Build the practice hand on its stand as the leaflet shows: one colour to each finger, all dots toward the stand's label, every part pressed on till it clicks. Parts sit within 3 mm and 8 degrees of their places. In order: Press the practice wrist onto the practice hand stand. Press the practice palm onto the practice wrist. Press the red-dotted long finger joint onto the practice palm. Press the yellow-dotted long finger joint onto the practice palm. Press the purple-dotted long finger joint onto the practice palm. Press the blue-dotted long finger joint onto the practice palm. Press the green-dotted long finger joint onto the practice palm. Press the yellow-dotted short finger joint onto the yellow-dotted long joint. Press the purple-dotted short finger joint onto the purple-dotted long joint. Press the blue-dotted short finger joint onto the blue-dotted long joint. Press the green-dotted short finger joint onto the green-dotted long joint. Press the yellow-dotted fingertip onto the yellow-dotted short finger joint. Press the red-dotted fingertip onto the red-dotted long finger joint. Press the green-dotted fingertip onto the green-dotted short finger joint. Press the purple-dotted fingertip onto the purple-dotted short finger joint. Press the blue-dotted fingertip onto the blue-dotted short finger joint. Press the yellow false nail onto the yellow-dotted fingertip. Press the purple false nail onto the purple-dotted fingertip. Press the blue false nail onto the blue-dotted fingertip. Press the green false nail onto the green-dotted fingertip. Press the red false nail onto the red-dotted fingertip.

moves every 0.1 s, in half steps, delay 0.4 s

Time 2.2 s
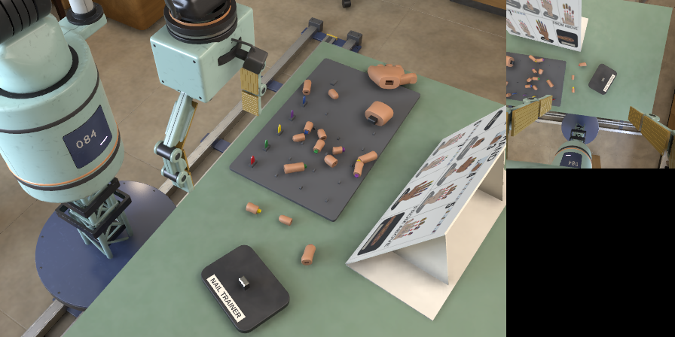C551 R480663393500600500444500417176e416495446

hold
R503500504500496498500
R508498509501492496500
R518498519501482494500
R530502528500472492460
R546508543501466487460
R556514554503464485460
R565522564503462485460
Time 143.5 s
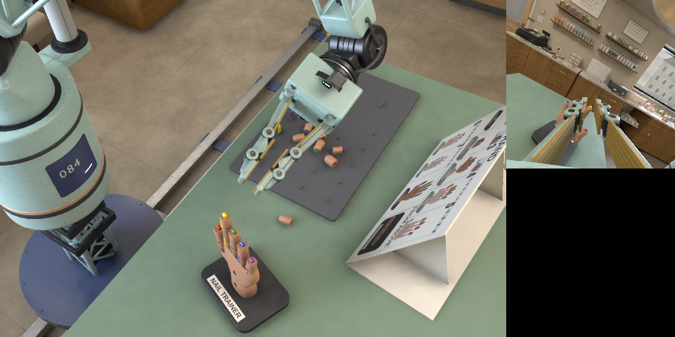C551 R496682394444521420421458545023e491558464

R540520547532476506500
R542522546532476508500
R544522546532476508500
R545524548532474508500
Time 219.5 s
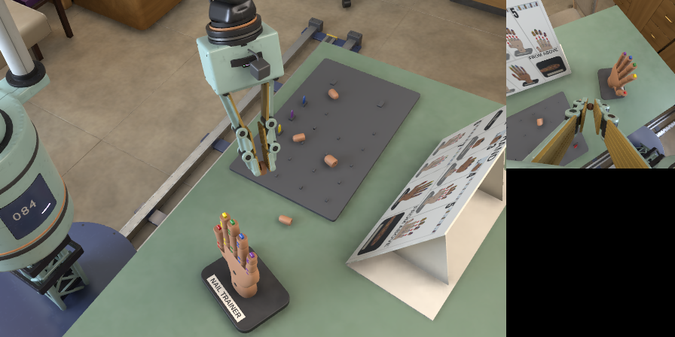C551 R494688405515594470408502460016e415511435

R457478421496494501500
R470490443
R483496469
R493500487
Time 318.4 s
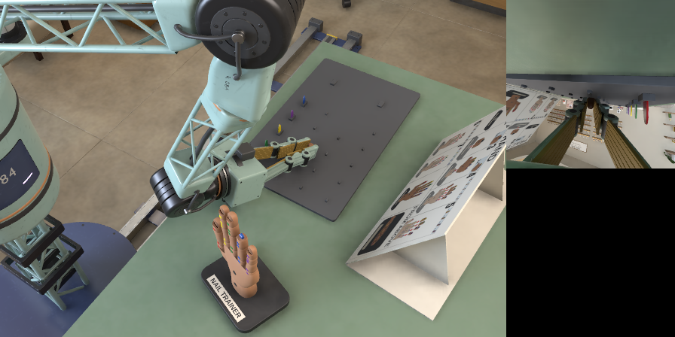C551 R521736453578531554443501582018e497600396

hold
R493498495
R486494491
R474484483
R468476482
R473462489498496498500
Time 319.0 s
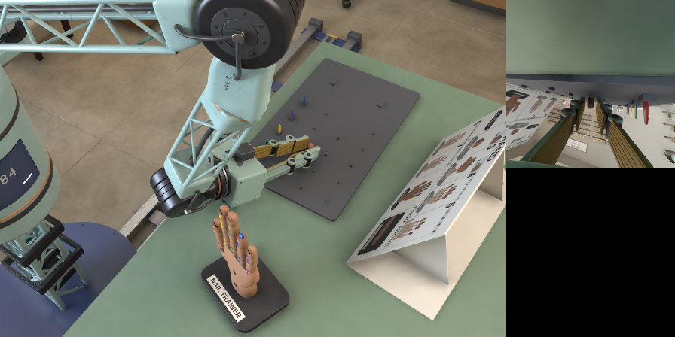C551 R520736453578531554443501582029e496600395

R484456501491492496500
R496462509482488492500
R502476510475482489500
R504488507471480488500
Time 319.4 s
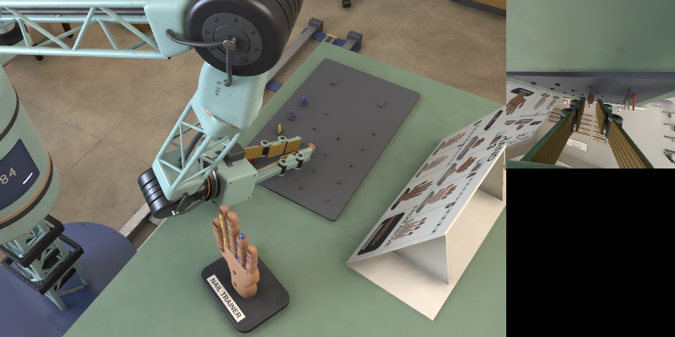C551 R515731450578531554443502582029e494596389

R503492505471478488500
R503496504469478488500
R503496504469478488500
R501496506469478488500
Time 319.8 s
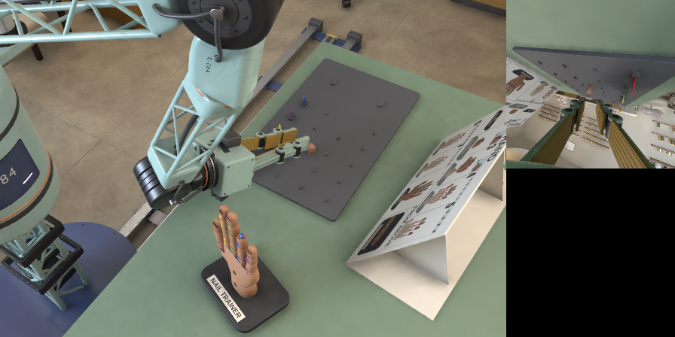C551 R514725451575535556435519574029e492586391

R501496504469478488500
R503498504469478488500
R501498504469478488500
R503496505469476488500
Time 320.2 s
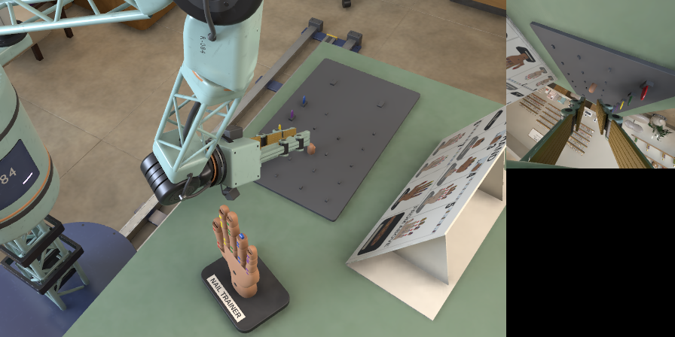C551 R515724452570540559428541557029e489577391

R503496504469476488500
R503496504469476488500
R503498504471476490500
R503498504471476490500
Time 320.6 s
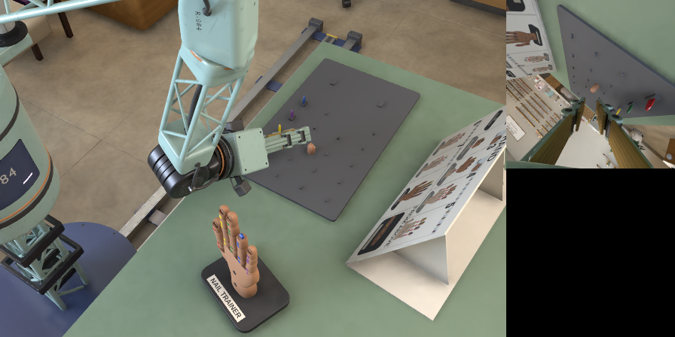C551 R515724453564547560426558534029e487570394

R503498504471476488500
R501496506471476488500
R503496505471476488500
R503496504471474488500
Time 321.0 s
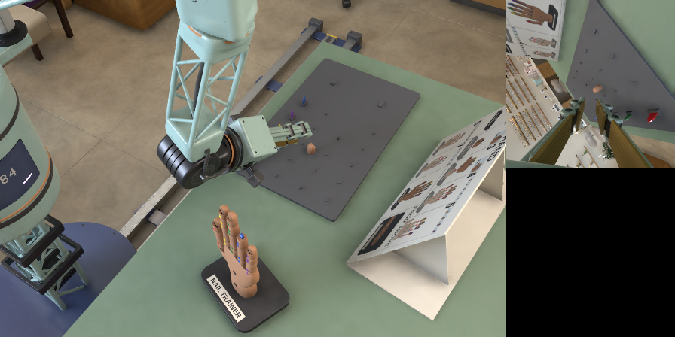C551 R516723454559554561429570507029e485561397

R503498504473474487500
R503498504473474489500
R501498506473474489500
R503498505473474489500
